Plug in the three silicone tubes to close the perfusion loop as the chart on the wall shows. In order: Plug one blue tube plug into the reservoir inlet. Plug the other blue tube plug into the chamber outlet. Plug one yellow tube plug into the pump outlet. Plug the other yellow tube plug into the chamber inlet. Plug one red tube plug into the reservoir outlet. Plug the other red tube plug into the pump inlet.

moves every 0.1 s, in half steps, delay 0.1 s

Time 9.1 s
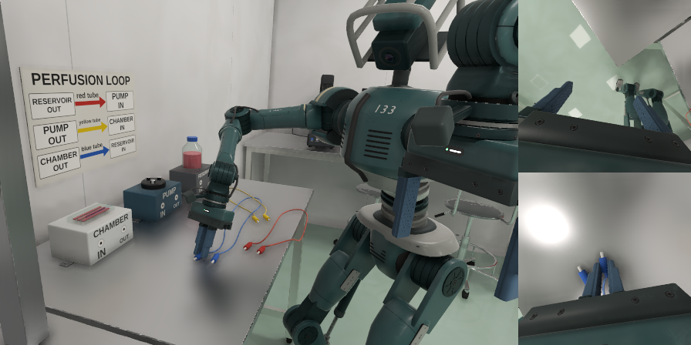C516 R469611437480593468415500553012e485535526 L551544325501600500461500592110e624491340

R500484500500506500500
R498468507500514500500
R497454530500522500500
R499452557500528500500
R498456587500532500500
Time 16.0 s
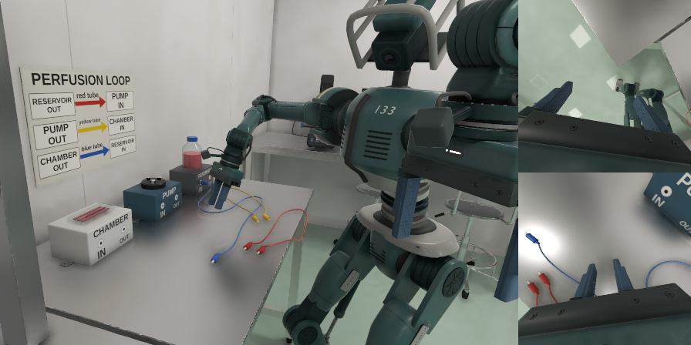C516 R472597479472593476433499574030e503527564 L551544325501600500461500592110e624491340

R516510390498466501500
R518510390500466500500
R518510390500466500500
R519508392500466500500
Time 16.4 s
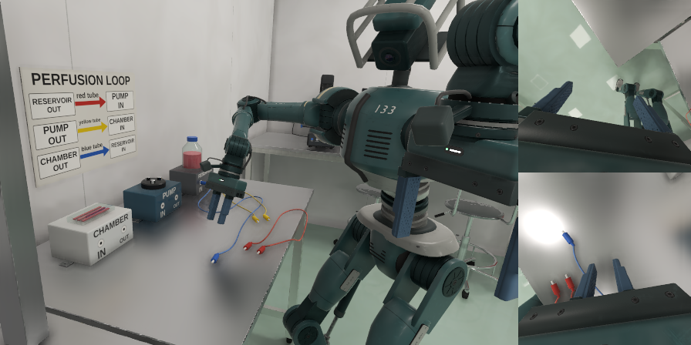C516 R475598459478593470419499558030e493528551 L551544325501600500461500592110e624491340

R520508395498466501500
R516506416498472501500
R511504440500480500500
R505502469
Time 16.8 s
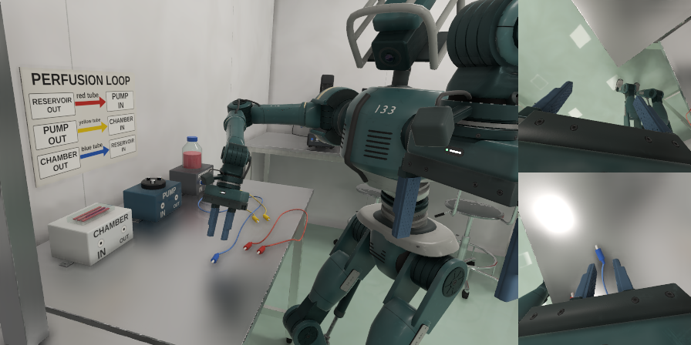C516 R479600440485593466408500539030e486530533 L551544325501600500461500592110e624491340

hold
hold
hold
R500500500
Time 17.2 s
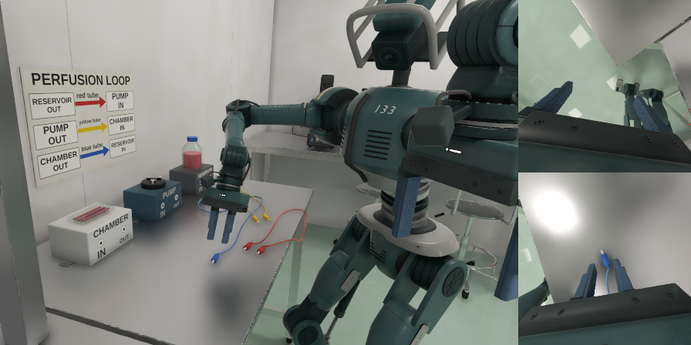C516 R479600437486593465407500537030e485530529 L551544325501600500461500592110e624491340

R499504498
R496518495
R496534493e498512486
R495544491e498516486
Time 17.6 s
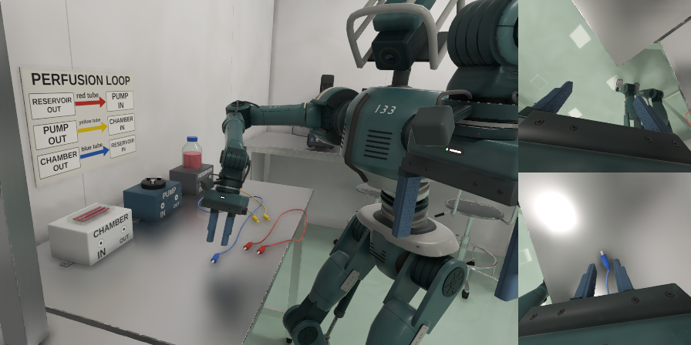C516 R479603436486593465407500537030e485531529 L551544325501600500461500592110e624491340

R498542492e499518490
R499534496e500516494
R500524500
R500512500498500501500
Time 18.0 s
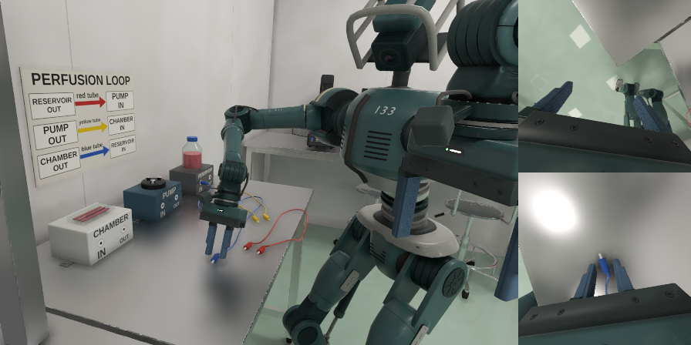C516 R478611435486593465407500537030e485535526 L551544325501600500461500592110e624491340

R500504500
hold
R500500500500500500470
hold
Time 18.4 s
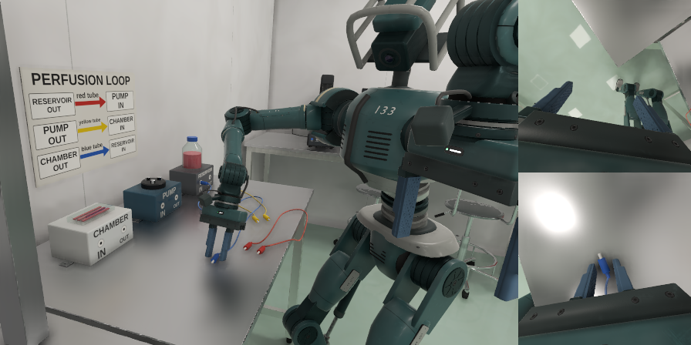C516 R478612435486592465407500537030e485535526 L551544325501600500461500592110e624491340

hold
hold
hold
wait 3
R498484501500506500500
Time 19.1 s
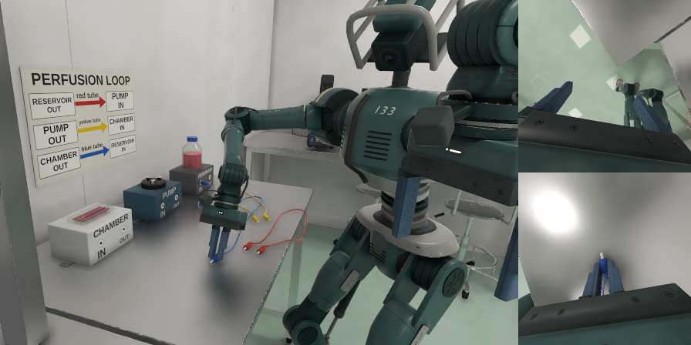C516 R478612435486593465407500537012e485535526 L551544325501600500461500592110e624491340

R496470501500514500500
R488462502500522500500
R478464503500530500500
R464472505500536500500
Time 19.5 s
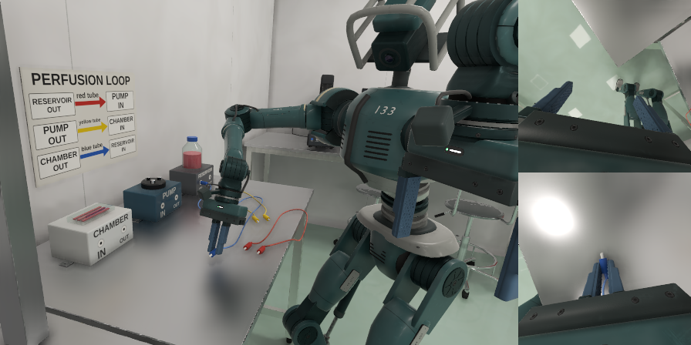C516 R477607435483593466411500545012e485533526 L551544325501600500461500592110e624491340

R456484505500538500500
R452492507500538500500
R450492507501538502500
R450492507501538502500
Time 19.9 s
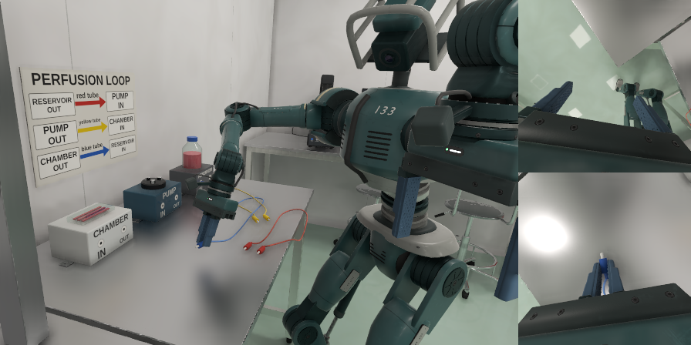C516 R469603436475593472426500567012e484532525 L551544325501600500461500592110e624491340

R450492507500538500500
R452492507500538500500
R452492507501538502500
R452490508501538502500
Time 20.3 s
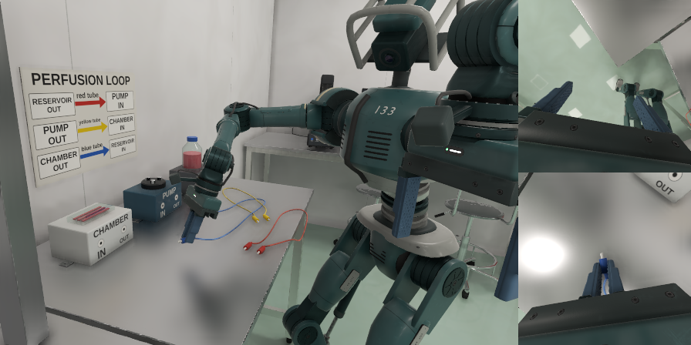C516 R459601438468593480447500585012e484532522 L551544325501600500461500592110e624491340

R452490508498538501500
R452492508498538501500
R452492508501538502500
R454492508501538502500
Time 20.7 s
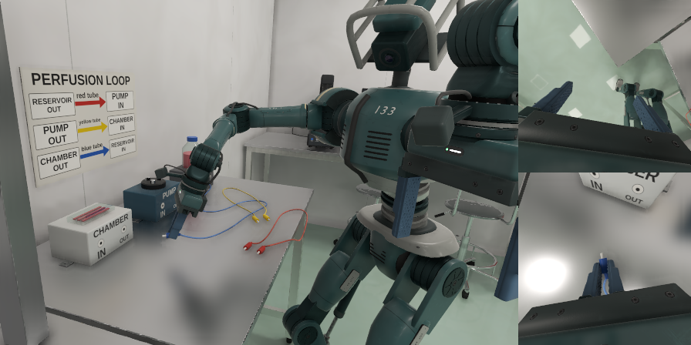C516 R449599440464593489472500596012e484532518 L551544325501600500461500592110e624491340

R454492508501538502500
R452494508500538500500
R450498509500536500500
R445510511501536502500
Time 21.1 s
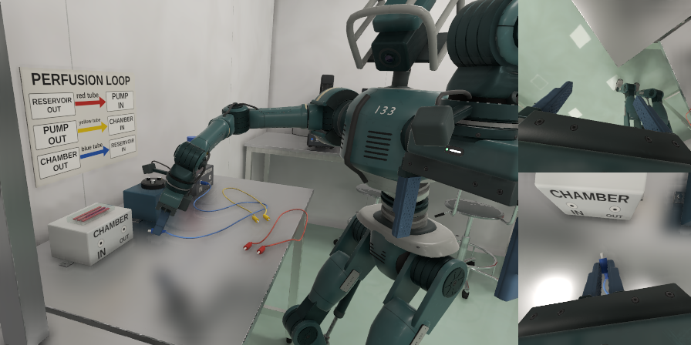C516 R439598441462593500499500600012e483532512 L551544325501600500461500592110e624491340

R445520511499536503500
R453520510498530501500
R465514509500522500500
R482508503
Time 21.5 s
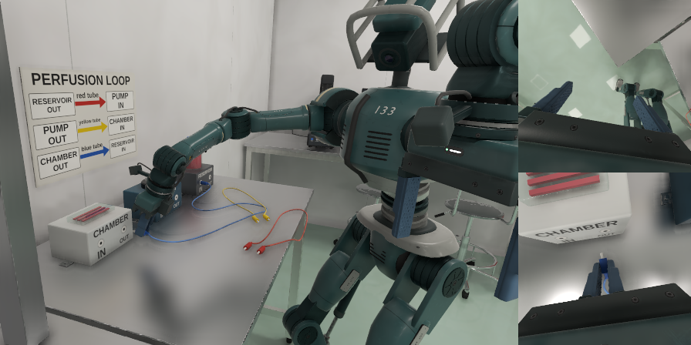C516 R428601443463593509524500597012e484535503 L551544325501600500461500592110e624491340

hold
R500500500
hold
hold
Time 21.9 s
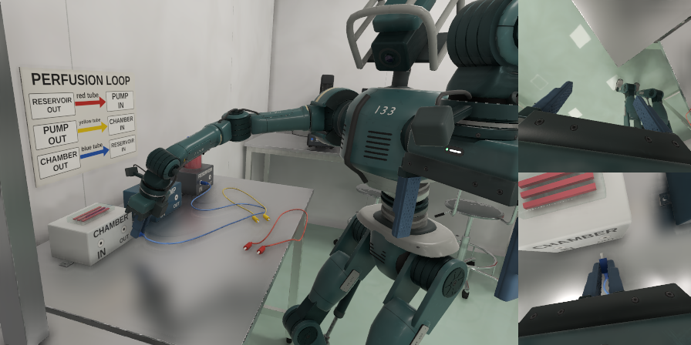C516 R426602444464593511528500596012e485535501 L551544325501600500461500592110e624491340

hold
R495502512
R492504521
R486504521
R483502512
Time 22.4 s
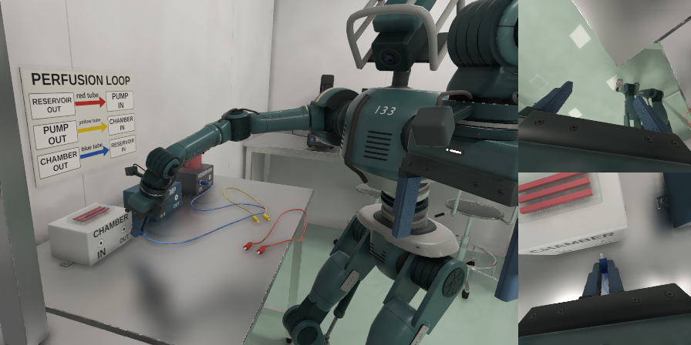C516 R425602446464593511528500596012e484535503 L551544325501600500461500592110e624491340

R481500506
R481500506
R481498506
R481498506
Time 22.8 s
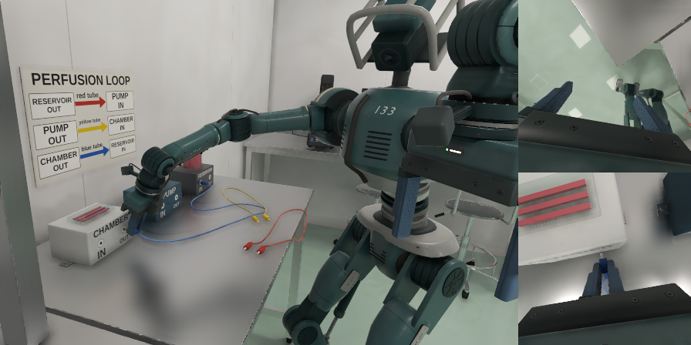C516 R421603448464593511528500596012e485536501 L551544325501600500461500592110e624491340

R479500507
R477500507
R479500507
hold
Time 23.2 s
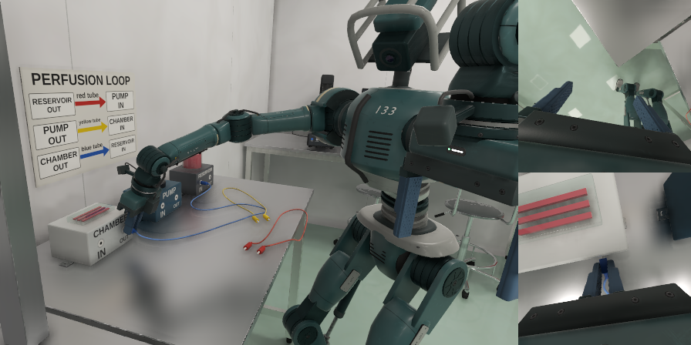C516 R419603449465593511528499596012e485536500 L551544325501600500461500592110e624491340

R496500501
R504500499
R506500498
hold
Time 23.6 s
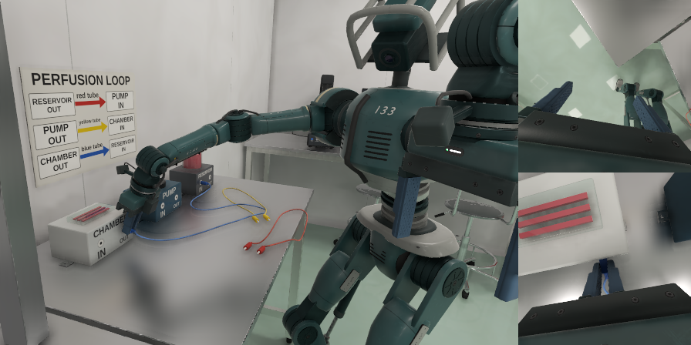C516 R419603449464592511528500596012e485536501 L551544325501600500461500592110e624491340

hold
R504500499499500498518
hold
R504498499
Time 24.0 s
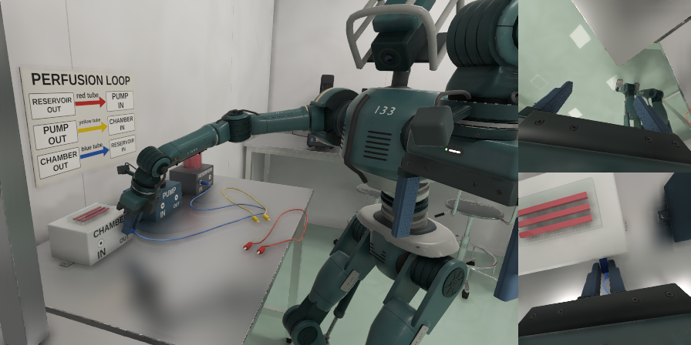C516 R419603449464593510528500596019e485536501 L551544325501600500461500592110e624491340

hold
R502498499
R508486498500506500500
R517470501500514500500
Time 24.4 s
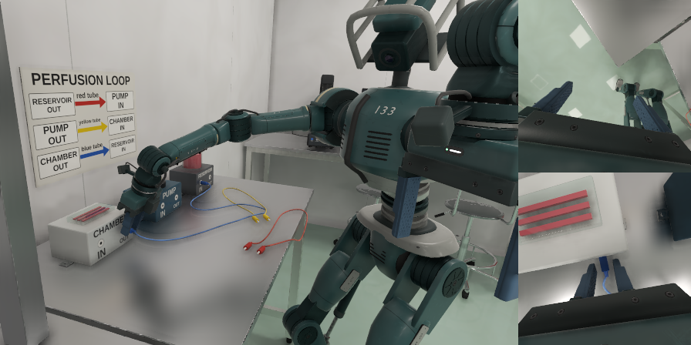C516 R420602448464593511530500596030e485535501 L551544325501600500461500592110e624491340

R540460515500526500500
R563462533500538500500
R581472550500546500500
R587482559500552500500
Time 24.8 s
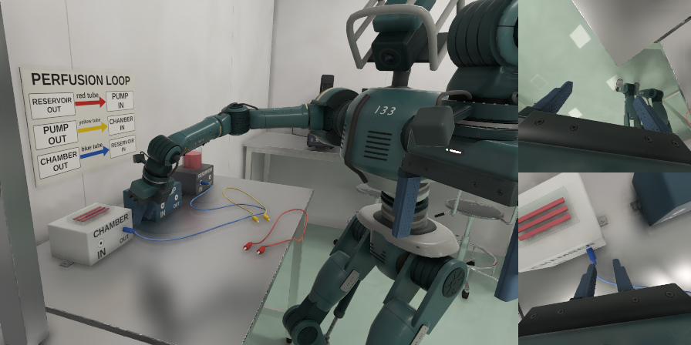C516 R431594454467593519552500586030e483531510 L551544325501600500461500592110e624491340

R582494556500560500500
R572500549500568500500
R564506545499572498500
R560508544499572498500
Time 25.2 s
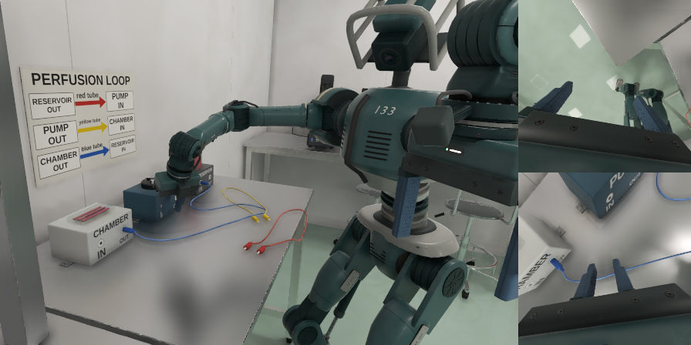C516 R445593464477593530580501559030e483530517 L551544325501600500461500592110e624491340

R561508542499572498500
R561508540502572499500e503504522
R560508538502572499500
R557506537500572500500e504492532
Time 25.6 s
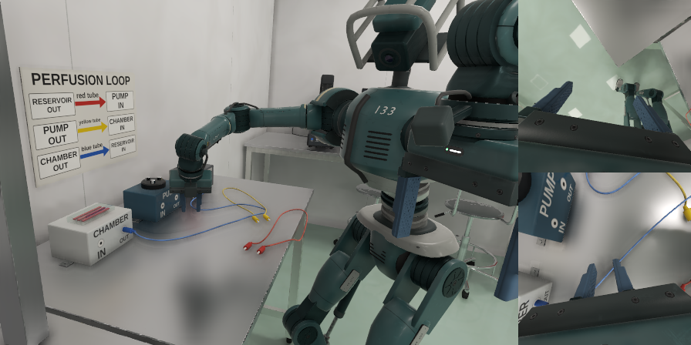C516 R457595472495593538599500512030e484532522 L551544325501600500461500592110e624491340

R559506536500572500500e506492538
R559504536500572500500e510500545
R561506534500572500500
R559508534500572500500
